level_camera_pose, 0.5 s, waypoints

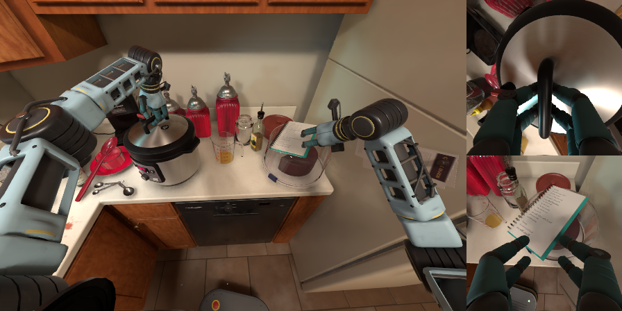R 273 340 413, -7 76 64, 99 0 10, 43, tips 19 -30 131, 19 30 131, -19 30 131, -19 -30 131. L -310 343 542, -24 97 10, 88 26 -39, 0, tips 18 5 130, 19 -4 129, -19 -4 129, -19 5 130. Base. Head 10 45. Camera 625, 0 71 70, 100 0 0
R568585353493576564599500510043t500500500i500500500m500500500r500500500 L422586386476597510588526461000t500500500i500500500m500500500r500500500 B500500500 E500500

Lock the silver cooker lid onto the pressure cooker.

L422585385476597510588526461000t500477486i500530478m500530478r500468477 E499500
